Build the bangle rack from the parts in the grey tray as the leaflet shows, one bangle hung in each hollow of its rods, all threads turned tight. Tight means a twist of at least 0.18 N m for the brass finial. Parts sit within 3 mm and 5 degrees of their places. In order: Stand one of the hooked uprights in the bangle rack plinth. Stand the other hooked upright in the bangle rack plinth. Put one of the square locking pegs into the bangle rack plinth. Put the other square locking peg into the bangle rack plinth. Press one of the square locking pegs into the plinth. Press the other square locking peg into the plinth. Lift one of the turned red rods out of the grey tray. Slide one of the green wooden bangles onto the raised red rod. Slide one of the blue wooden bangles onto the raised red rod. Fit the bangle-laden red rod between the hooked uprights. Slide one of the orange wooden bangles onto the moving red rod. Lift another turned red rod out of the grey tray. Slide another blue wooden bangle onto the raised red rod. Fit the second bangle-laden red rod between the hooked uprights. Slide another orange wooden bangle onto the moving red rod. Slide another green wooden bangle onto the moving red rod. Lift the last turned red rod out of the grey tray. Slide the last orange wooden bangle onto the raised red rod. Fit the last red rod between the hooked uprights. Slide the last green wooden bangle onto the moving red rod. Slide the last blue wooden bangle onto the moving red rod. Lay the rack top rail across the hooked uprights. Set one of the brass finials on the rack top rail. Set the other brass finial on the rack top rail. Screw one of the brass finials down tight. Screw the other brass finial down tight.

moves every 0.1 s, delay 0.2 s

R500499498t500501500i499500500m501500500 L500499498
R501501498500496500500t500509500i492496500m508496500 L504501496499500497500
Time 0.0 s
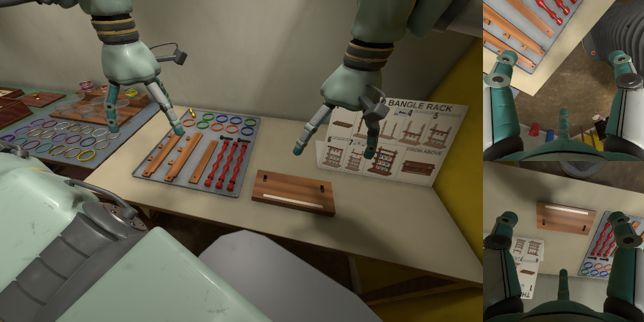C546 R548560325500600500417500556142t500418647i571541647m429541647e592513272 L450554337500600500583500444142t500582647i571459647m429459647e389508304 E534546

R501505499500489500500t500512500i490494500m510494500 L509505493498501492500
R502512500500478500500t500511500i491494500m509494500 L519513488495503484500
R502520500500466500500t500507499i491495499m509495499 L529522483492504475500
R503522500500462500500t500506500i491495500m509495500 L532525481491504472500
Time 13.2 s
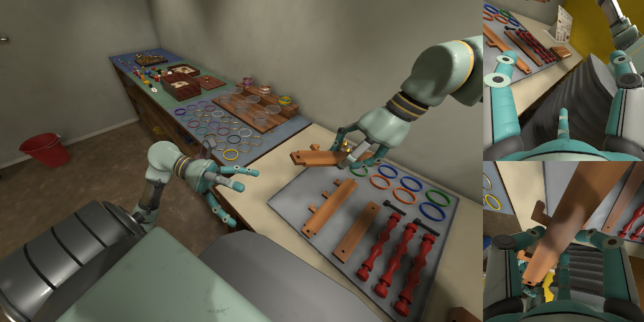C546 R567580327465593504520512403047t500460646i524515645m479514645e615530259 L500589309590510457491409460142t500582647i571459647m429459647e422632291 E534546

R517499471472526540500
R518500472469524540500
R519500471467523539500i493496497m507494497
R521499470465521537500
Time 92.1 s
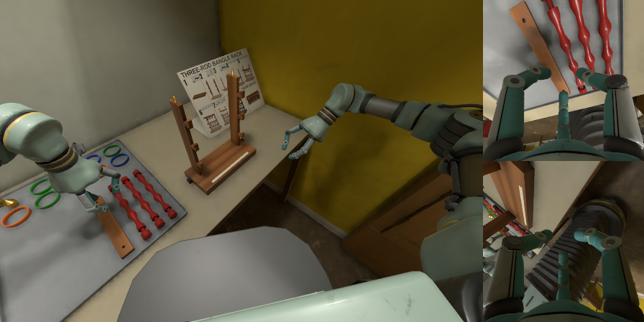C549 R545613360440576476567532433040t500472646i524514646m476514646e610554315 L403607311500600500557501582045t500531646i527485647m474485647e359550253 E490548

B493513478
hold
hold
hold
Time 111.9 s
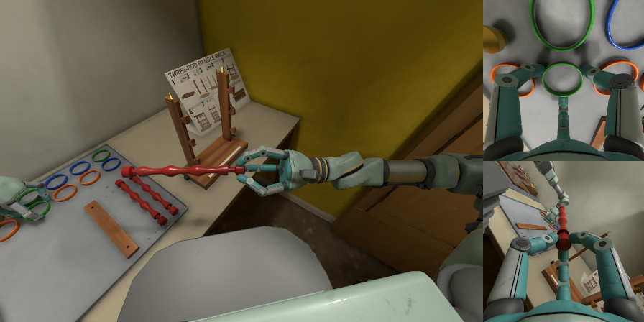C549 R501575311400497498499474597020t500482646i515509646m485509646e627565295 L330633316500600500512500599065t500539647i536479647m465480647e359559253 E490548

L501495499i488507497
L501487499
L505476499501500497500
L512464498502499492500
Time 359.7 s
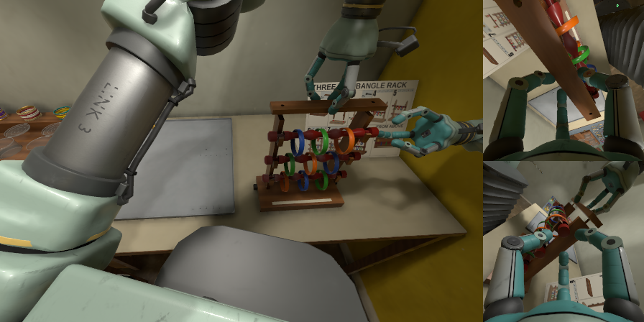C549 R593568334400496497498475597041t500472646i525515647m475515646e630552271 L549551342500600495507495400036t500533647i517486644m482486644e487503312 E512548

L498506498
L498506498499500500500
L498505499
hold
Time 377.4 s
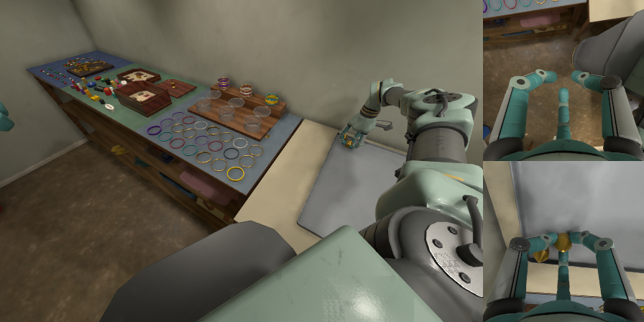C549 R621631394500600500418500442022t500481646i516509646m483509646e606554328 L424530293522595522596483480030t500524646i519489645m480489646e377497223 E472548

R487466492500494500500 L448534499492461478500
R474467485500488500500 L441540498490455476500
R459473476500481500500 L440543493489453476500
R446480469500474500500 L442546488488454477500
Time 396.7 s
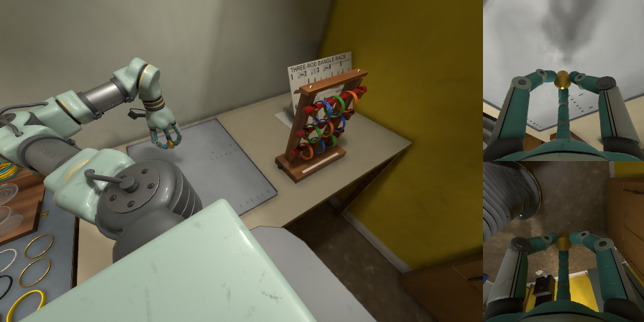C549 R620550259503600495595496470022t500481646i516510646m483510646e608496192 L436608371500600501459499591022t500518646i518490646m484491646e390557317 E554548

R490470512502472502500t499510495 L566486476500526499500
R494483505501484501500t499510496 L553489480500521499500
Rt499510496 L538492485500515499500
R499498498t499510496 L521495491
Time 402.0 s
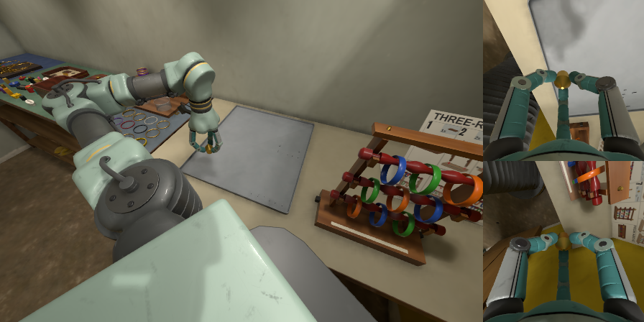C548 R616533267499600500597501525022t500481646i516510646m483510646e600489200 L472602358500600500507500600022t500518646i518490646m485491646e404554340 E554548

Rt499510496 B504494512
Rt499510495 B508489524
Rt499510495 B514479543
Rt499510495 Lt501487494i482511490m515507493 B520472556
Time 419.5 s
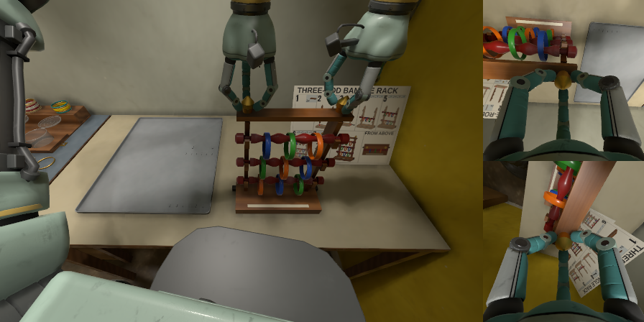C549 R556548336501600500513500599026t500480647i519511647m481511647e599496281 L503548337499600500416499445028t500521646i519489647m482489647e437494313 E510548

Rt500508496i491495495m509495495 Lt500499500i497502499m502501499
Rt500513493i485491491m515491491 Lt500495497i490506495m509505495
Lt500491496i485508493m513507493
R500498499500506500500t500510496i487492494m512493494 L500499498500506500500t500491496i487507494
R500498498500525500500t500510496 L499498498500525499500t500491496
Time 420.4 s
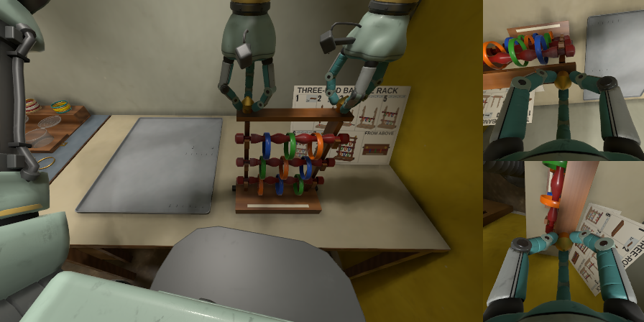C549 R556548336500600500538500593023t500481647i518510647m483510646e599496281 L503548336500600500405500468023t500519646i518489646m484491646e436494314 E510548

R499499499501563500500 L500499499500563500500t500490495i486509493m514507492
R499499498501563500500 L499498498501563500500
R499499498500563500500 L499498498500562500500t500489495
R500498498500563500500e497498501 L499498498500562500500m515508492
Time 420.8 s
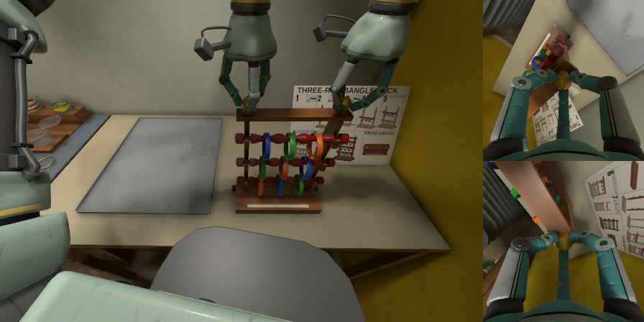C549 R556548336500600500591500541023t500481647i518510647m483510646e599496281 L503548336500600500410500543023t500519646i517490646m484491646e437494314 E510548

R499498499500563500500 L499498499500563500500i485510492
R499498499500563500500 L499498499500563500500
R499499499500563500500 L499498499500563500500t500488495m516508492
R500499498500563500500 L499499499500562500500m516508491
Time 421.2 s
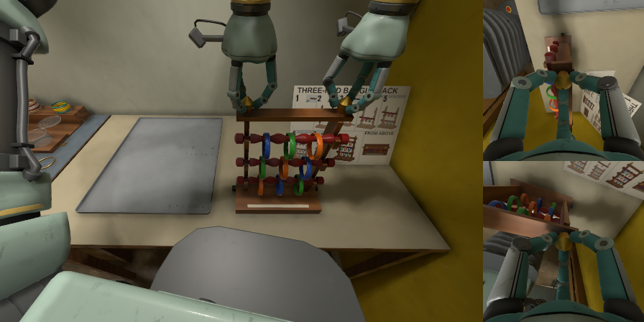C549 R556548336500600500594500465023t500481647i518510647m483510646e599495280 L503549336500600500465500594023t500519646i517490646m484491646e437495314 E510548

R500499498501562500500 L499499498500563500500t500488494i484511491
R500499498501562499500 L499499498500563500500m517509491
R499499499500563499500 L499499499500563500500
R499499499500563500500 L499498499500562500500
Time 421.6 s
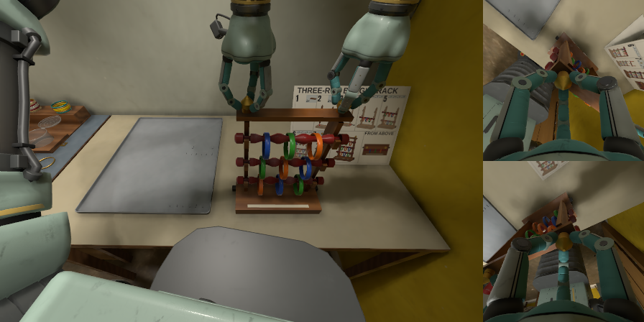C549 R556549336500600500543500410023t500481647i517510647m483510646e599496280 L503549336500600500540500592023t500519646i517490646m484491646e436495315 E510548

R499499499500563500500 L499498499500562500500
R499499499500563500500 L500499499500563500500
R499499499500563500500e497498501 L500499499500563500500
R499499499501563500500i486494493m511492494 L500499499500563500500
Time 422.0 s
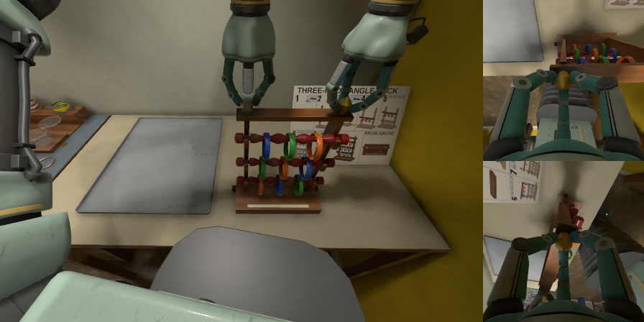C549 R556549336501600500468500405023t500481647i518510647m483510646e599496280 L503549336500600500592500538023t500519646i517490646m484491646e436496315 E510548

R499499499501562500500 L499499499500563500500
R499499498501562500500 L499499499500563500500
R500499498500563500500 L499499499500563500500
R500499498500563500500 L499499499500563500500
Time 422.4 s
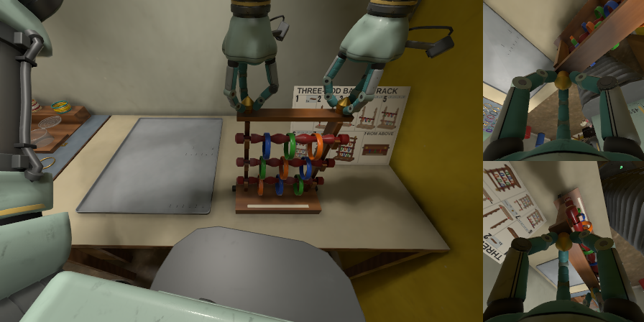C549 R556549336501600500411501455022t500481647i517510646m483510646e599495280 L503549337500600500593500463022t500519646i517490646m484491646e436496315 E510548

R499499499500563500500 L499499498500562500500
R499499499501563500500 L499499498500562500500
R499499499501563500500 L500499499500563500500
R499499499501563500500 L500499499500563500500
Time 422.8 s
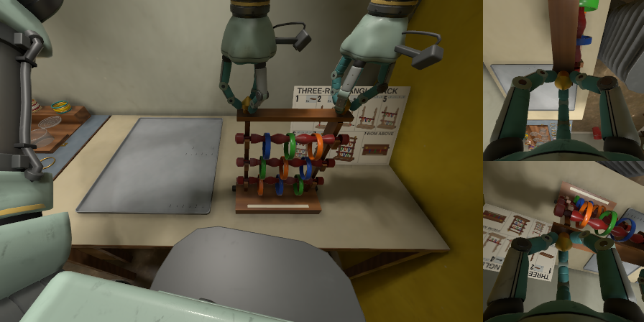C549 R556549336501600500405501530022t500481647i517510646m483509646e599495280 L503549337500600500540500408022t500519646i518490646m484491646e436496315 E510548

R500499499500556500500 L500499499500556501500
R500499499500537500500 L499498499500537501500
L499498499
L499499499500505500500
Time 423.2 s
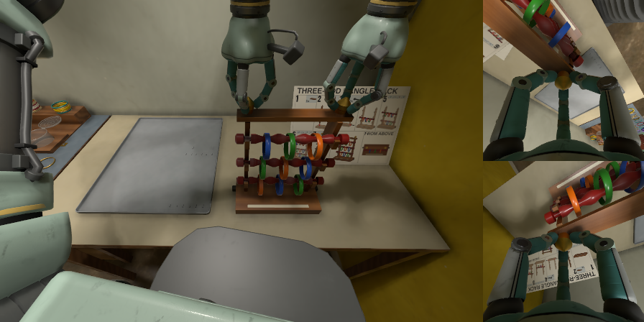C549 R556549336501600500451500587022t500481647i517510646m483509646e599495280 L503549337500600500467500406022t500519646i518490646m484491646e436496316 E510548

hold
Ri487493493m512494494
Rt500507497i492495496m508496497 Lt500492497i489507495m511505495
Rt500502499i498499499m502499499 Lt500498499i497502499m503501499
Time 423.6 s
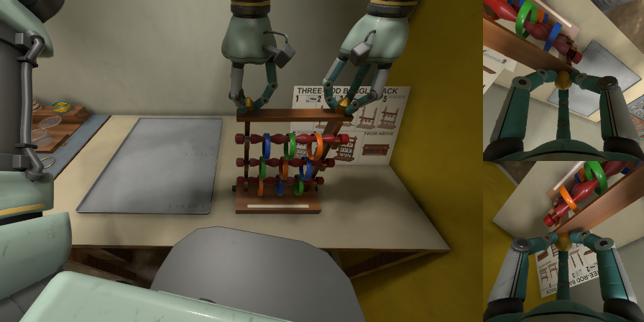C549 R556549336501600500465500593023t500481647i517510646m483510646e599495280 L503549337500600500453500412023t500519646i518490646m484491646e436496315 E510548

Rt500499500i501500500m499500500 Lt500501500i501500500m499500500
Rt500498500i502501500m498501500 Lt500502500i502499500m498499500
R499499499t500497500i502502500m497501500 Lt500503500i502499500m498499500
Rt500496500i503502500m497502500
Ri502501500m498501500 Lt500501500
Rt500497500m499501500 Lt500499500
R499498498500494500500t500499500 L500498498500494500500
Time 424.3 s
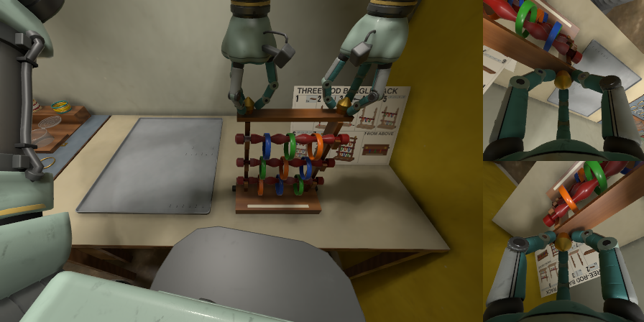C549 R556549336501600500464500593031t500477647i521512647m479512646e599495280 L503549337500600500453500412030t500523646i520489646m482490646e436496315 E510548

R499498498500475500500 L500498498500474500500
R499498498500455500500 L500498499500454500500
R500499499500442500500 L499499499501442499500t500501500m498498500
R500499499500438500500 L499499499501439500500t500502500i501499500m497498500
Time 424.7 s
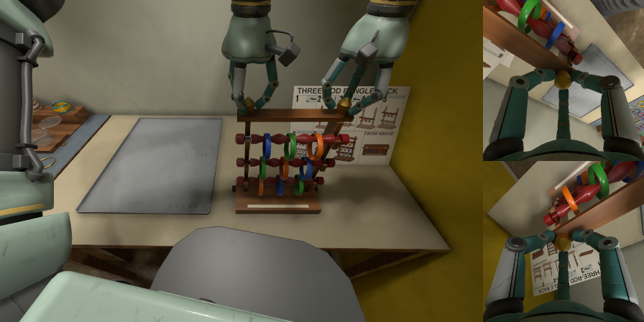C549 R556549336501600500449500586033t500475647i521512647m479512646e599495280 L503549336499600500469500405029t500522646i521488647m481490647e437496315 E510548

R499499499500438500500 L499499499500438500500
R499499499499438500500 L499499499500437500500
R499499499499437500500 L499499498500437499500e501499499
R499499499500437500500 L499499498501437500500t500501501
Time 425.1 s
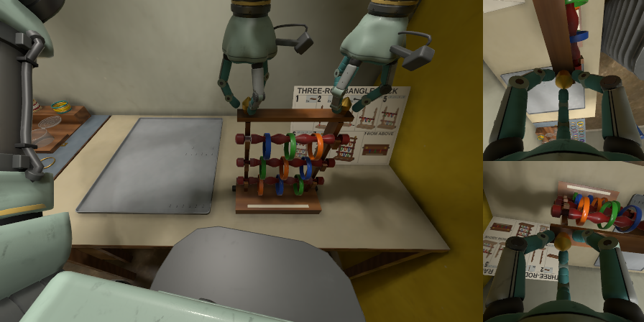C549 R556549336500600500404500528033t500475647i521512647m479512646e599495280 L503549337499600500542500409033t500524646i521488647m479488647e437496315 E510548

R499498498500437500500 L499498499501438500500
R500498498500437500500 L500498499500438500500
R500499499500437500500 L500498499500438499500
R500499499500438500500 L500499499500437500500
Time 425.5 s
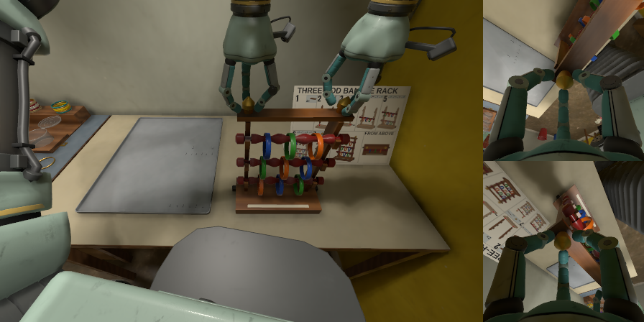C549 R556549336500600500412500453033t500475647i521512647m479512646e599496281 L503549337499600500593501464034t500525647i522488647m479488647e437495315 E510548

R499499499500438500500e497499501 L499499499500437500500
R499498499500438500500 L499499498500437500500
R499498499500437500500 L499499498501438500500
R499498498500437500500 L499499498501438500500
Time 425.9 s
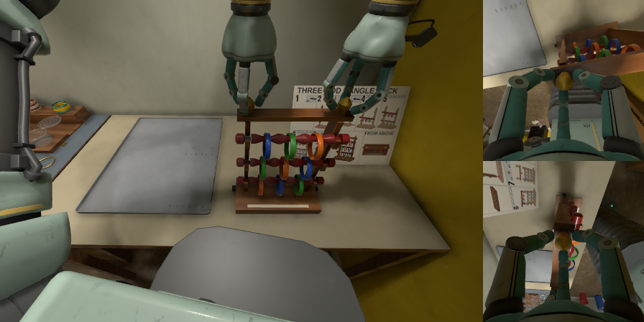C549 R556549336500600500469500405033t500475647i521512647m479512646e599496280 L503549337500600500592500540034t500525647i522488647m479488647e437495315 E510548

R499499498500437500500 L499499499500437500500
R500499499500437500500 L500498499500437500500
R500499499500437500500 L500498499500437500500
R500499499500438500500 L500499499500438500500
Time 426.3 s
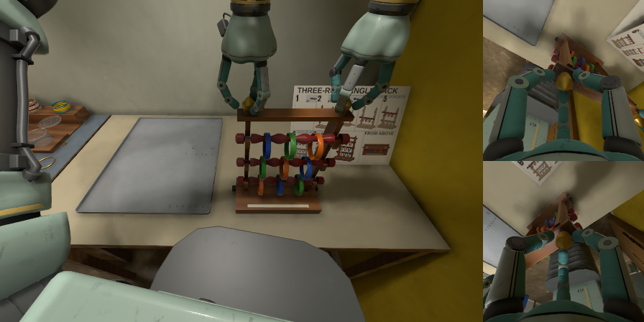C549 R556548336500600500545500410033t500475647i521512647m479512646e599495280 L503548337500600500538500592034t500525647i522488647m479488647e436495315 E510548

R499499499500438500500 L499499498500438500500
R499499499500438500500 L499499498500438500500
R499498499500437500500 L499499499501437500500
R499498498500437500500 L499499499501437500500
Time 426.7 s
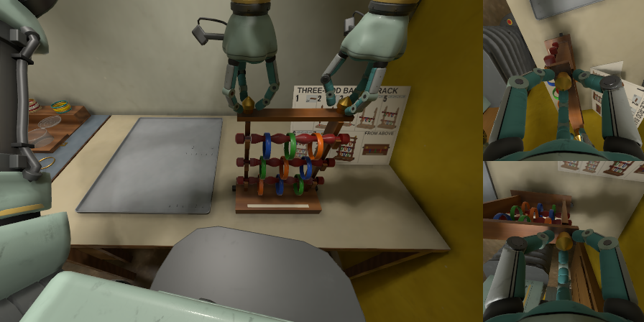C549 R556548336500600500594500467033t500475647i521512647m479512646e599496281 L503548336500600500464500593034t500525647i522488647m479488647e437495314 E510548

R500498498500437500500 L500499499500437500500
R500499498500437500500 L500498499500438500500
R500499499500437500500 L500498499500438500500
R499499499500438500500 L499499499500437500500
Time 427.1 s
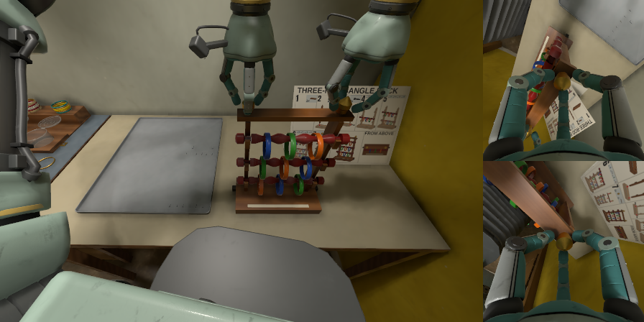C549 R556548336500600500591500542033t500475647i521512647m479512646e600496281 L503548337500600500409500541034t500525647i522488647m479488647e437495314 E510548

R499499499500438499500 L499499498500437500500
R499498499500444499500 L499499499501444500500
R499498499500463499500 L499499499501463500500
R499498499499483500500
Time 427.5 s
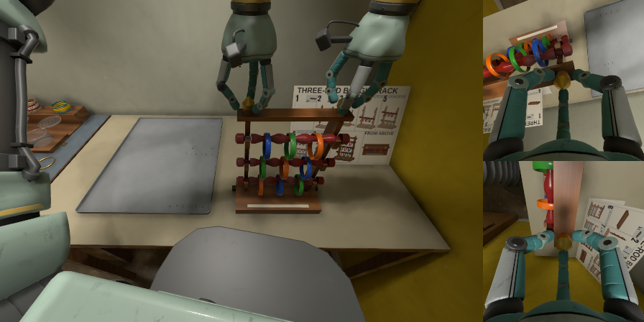C549 R556548336500600500536499593033t500475647i521512647m479512646e600496281 L503548336499600500406499466034t500525647i522488647m479488647e437494314 E510548

hold
R499499498500499500500
hold
R500499498
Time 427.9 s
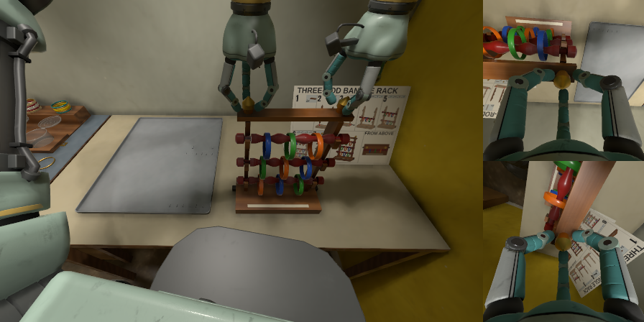C549 R556548336501600500513500599033t500475647i521512647m479512646e599496281 L503548337499600500416500445034t500525647i522488647m479488647e437494314 E510548

R500499499
Rt500506500i496498500m504498500 Lt500494500i496502500m504502500
hold
Rt500506500i496497500m504498500 Lt500494500i496502500m504502500
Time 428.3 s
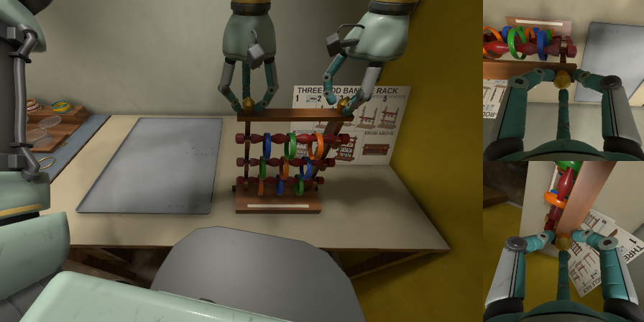C549 R556548336501600500513500599033t500475647i521512647m479512646e600496281 L503548337499600500416500445034t500525647i521488647m479488647e437494314 E510548

Rt500501500i495497500m504497500 Lt500494500i498501500m504503500
Rt500503499i497498499m503498499 Lt500499500i500500499m504503500
Rt500509496i491495495m509495495 Lt500497498i496503498m503502498
Rt500514493i485492491m516491491 Lt500491496i489507495m509505495
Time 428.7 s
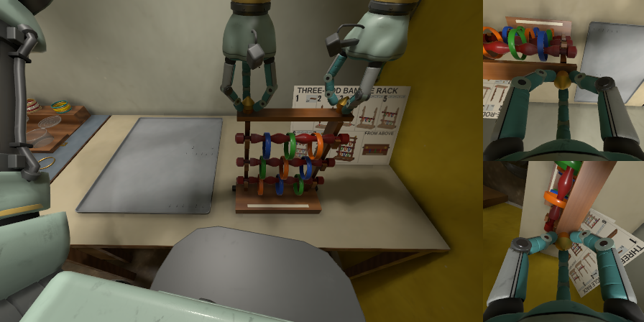C549 R556548336501600500513500599025t500480647i518510647m482510647e600496281 L503548337499600500416500445025t500519648i519488647m483490647e437494314 E510548

Rt500515493i483490490m518490490 Lt500487494i485509493m513507493
R499498498500507500500 L499498498500506500500t500489495m512507494
R499498498500526500500 L499498498500525500500t500489495
R499498498500546500500 L499498498500545500500i486509493m513507493
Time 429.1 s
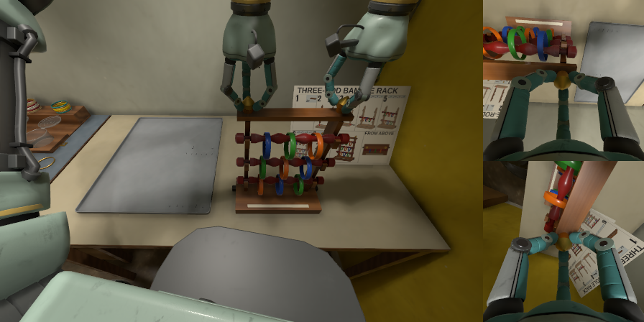C549 R556548336501600500513500599022t500482646i517510646m483510646e599496281 L503548337499600500416500446023t500518647i518489646m484490646e437494314 E510548

R499498499501558500500i483491491e497498501 L500499499500558500500
R499498499501562500500 L500499499500562500500t500488495i486510493m514507493
R499498499501562500500 L499498499500563500500
R499498499500562500500 L499498498500563500500t500488494i485510492
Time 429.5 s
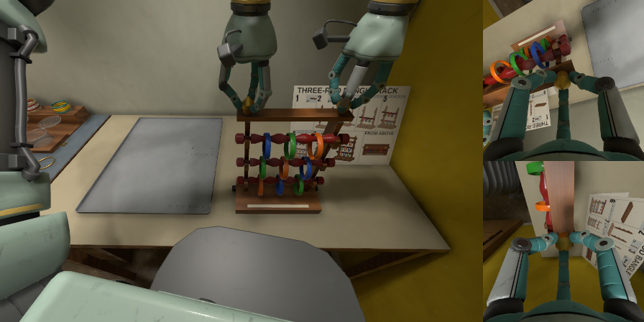C549 R556548336501600500563500578022t500482646i517509646m483510646e599496281 L503549336499600500400499496023t500518647i518489646m484491646e437494314 E510548

R500498499500563500500 L499498498500563500500m515507492
R500498498501563500500 L499499498500562500500t500487494i485511492
R500498498501563500500 L499499499500562500500i484511492
R499498498501563500500m516489490 L499498498500562500500i484511491m516508492
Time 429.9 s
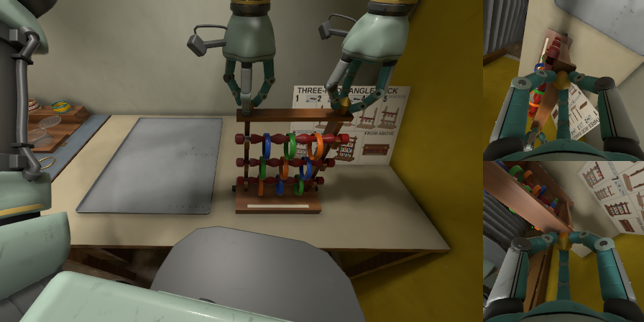C549 R556549336501600499599499512022t500482646i517509646m483510646e599496281 L503549336500600500426500567022t500517646i518489646m484491646e436495314 E510548

R499498499500563500500 L499498499500563500500i484512491
R499498499500563500500 L499499499500563500500i483512491m516508491
R499498499500563500500 L499499499500563500500t500486494m517508491
R499498498501563500500 L499499498500563500500t500486493i483512490
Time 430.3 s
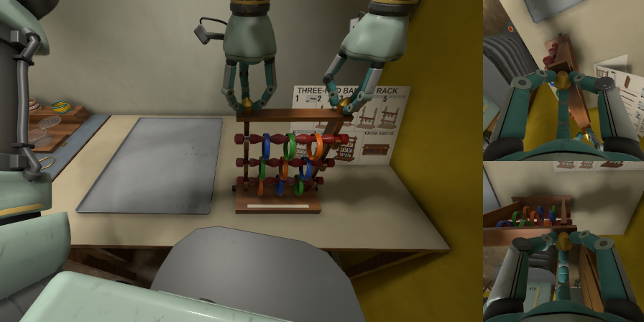C549 R556549336500600500580500440022t500482646i517509646m483510646e599496281 L503549336500600500493500600022t500517647i518489646m484490646e436495315 E510548

R499498498501563500500e497498501 L499499498500563500500m517509491
R500498498500562500500 L499499498500563500500
R499498499500562500500 L499499499500562500500
R499499499500563500500 L499499499500562500500
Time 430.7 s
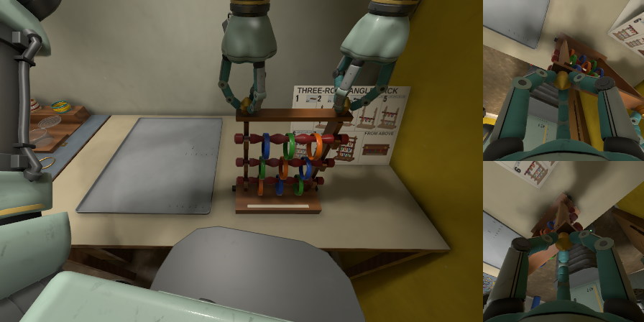C549 R556549336500600500515500401022t500482646i517509646m483510646e600496280 L503549336500600500565500576022t500517646i518489646m484491646e436496315 E510548

R499499499500563499500 L499499499501563500500
R499498498500563500500i482492491m516489491 L499499499501563500500
R499498498500563500500 L499499499500563500500
R499499499501563500500 L500499499500563500500
